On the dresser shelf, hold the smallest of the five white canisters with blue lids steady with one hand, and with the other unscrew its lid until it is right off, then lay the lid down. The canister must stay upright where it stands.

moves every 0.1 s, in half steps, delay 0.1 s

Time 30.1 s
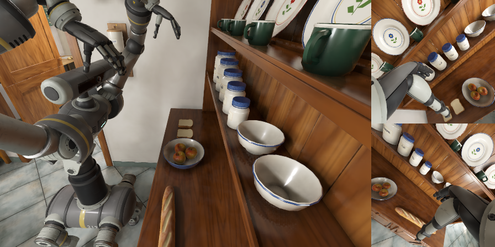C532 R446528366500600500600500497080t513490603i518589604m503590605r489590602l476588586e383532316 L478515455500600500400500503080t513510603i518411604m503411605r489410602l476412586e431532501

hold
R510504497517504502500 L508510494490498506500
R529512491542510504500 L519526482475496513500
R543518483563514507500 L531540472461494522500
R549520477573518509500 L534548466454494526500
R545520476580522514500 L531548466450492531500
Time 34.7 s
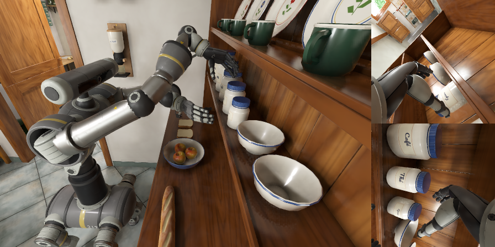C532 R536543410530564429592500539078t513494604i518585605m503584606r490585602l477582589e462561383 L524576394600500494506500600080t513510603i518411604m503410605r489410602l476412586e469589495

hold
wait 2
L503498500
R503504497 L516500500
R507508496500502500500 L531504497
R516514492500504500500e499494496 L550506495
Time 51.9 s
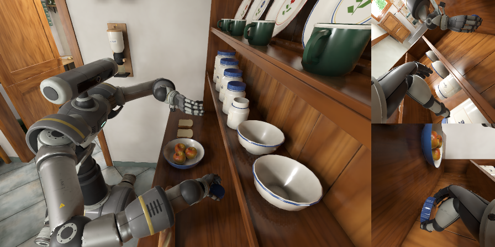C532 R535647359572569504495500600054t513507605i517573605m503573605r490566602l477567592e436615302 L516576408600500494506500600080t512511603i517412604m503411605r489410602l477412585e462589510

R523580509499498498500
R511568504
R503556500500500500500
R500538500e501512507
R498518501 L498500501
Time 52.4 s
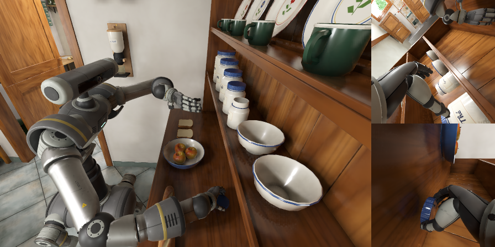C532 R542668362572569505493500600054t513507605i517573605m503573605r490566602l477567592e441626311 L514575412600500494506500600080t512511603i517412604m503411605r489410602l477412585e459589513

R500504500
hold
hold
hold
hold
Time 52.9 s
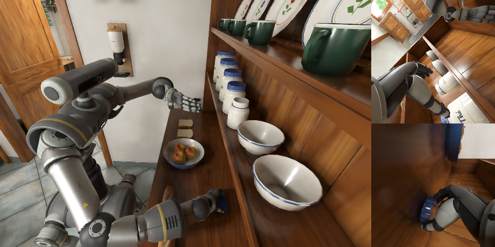C532 R541670362572569505493500600054t513507605i517573605m503573605r490566602l477567592e441626312 L514575412600500494506500600080t512511603i517412604m503411605r489410602l477412585e459589513

R500502500
R502506499
R500510500
R500512500t501533493
R500512500
R500516500
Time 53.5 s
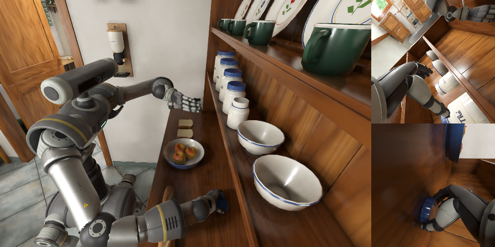C532 R541671362573569505493500600054t513507605i517573605m503573605r490566602l477567592e441627312 L514575412600500494506500600080t512511603i517412604m503411605r489410602l477412585e459589513

R500502500500500500500
R500500500498500501500
hold
hold
R500502500
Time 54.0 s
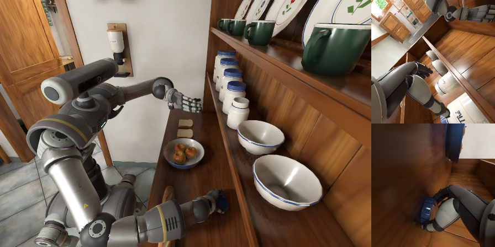C532 R541672362573569506493500600054t512507605i516573605m503573605r490566602l477567592e441627312 L514575412600500494506500600080t512511603i517412604m503411605r489410602l477412585e459589513

hold
Rt502531494i501481498m501489499
R500504500t501525496i501484499m501491499 L500500500
R500506500t501519498i500488499m500493499
R500508500t500508500i500495500m500497500
Rt500501500i499500500m499500500
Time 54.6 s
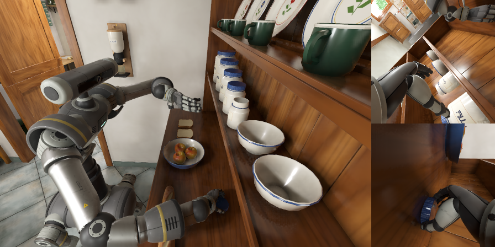C532 R541671362573568506493500600055t512506604i517573605m503574605r490566602l477567592e441627312 L514575412600500494506500600080t512511603i517412604m503411605r489410602l477412585e459589513

Rt501500500i500501500m500501500r500501500l500501500
Rt500501500r500502500l500502500
Rt500501500i501501500m501501500l500502500
Rt500499500i501503500m500502500r500503500l500503500
Rt500495500i502507501m500506500r500507500l500506500
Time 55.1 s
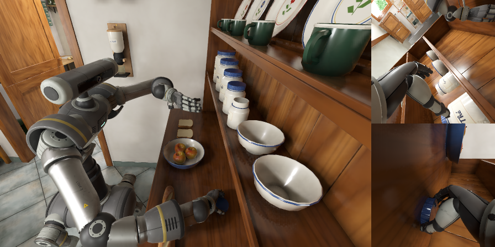C532 R541672362573568506493500600059t512504604i515574605m503575605r490568602l477569592e441628312 L514575412600500494506500600080t512511603i517412604m503411605r489410602l477412585e459589513

Rt501491499i503511500m500508500r500513500l500510498
Rt501494500i503511499m500505500
Rt500498500i504509499l500506498
Rm500499500
Ri504503500
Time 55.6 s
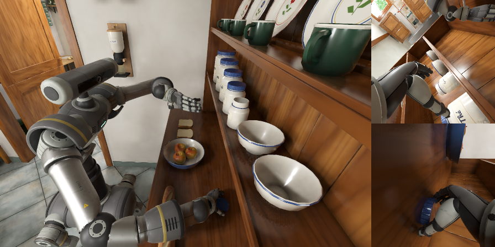C532 R542672362573568506493500600076t513496604i516587605m503582605r490581602l477580590e441628312 L514575412600500494506500600080t512511603i517412604m503411605r489410602l477412585e459589513

Rt500501500i504500500
Ri504499500m500499500
Rt500501500i503500500
R500502500t500497500i503502499m500503500r500503500l500503499
R500492500
R497476500r500503500
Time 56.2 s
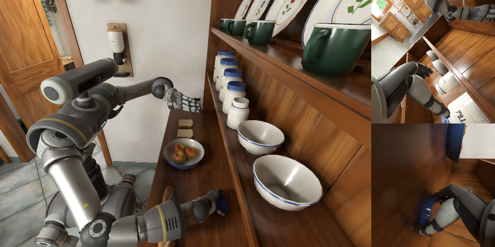C532 R542672362573568506493500600074t512497604i518587605m503581605r490582602l476583589e441628312 L514575412600500494506500600080t512511603i517412604m503411605r489410602l477412585e459589513

R494454499
R490438498t500497500i499504499m500503500r500503500l500503499
R482428500t500495499i498504499m500506500r500506500l500505497
R472422497i498503499e482456469
R463422497e476454465
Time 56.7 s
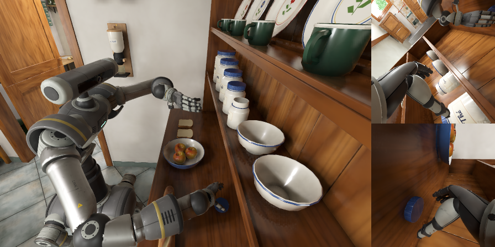C532 R539659362573569505493500600080t512492604i519589604m503587605r489587602l476586587e439622308 L514575412600500494506500600080t512511603i517412604m503411605r489410602l477412585e459589513

R462428498
R465450498
R475466498
R486484499
hold
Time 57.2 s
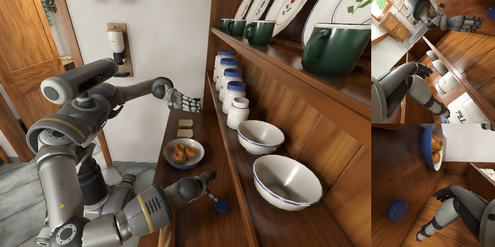C532 R530643361573569505493500600080t512490603i518589604m503590605r489591602l476588585e433613300 L514575412600500494506500600080t512511603i517412604m503411605r489410602l477412585e459589513

hold
hold
hold
hold
hold
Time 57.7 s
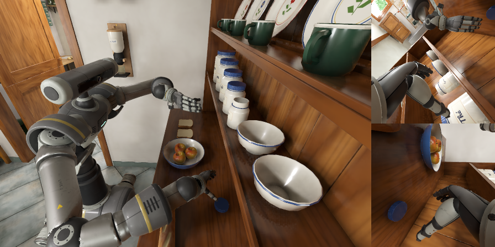C532 R530642361573569505493500600080t512490603i518589604m503590605r489591602l476588585e433613300 L514575412600500494506500600080t512511603i517412604m503411605r489410602l477412585e459589513

hold
hold
hold
hold
hold
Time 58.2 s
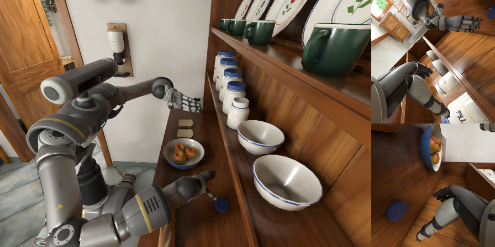C532 R530642361573569505493500600080t512490603i518589604m503590605r489591602l476588585e433613300 L514575412600500494506500600080t512511603i517412604m503411605r489410602l477412585e459589513

done
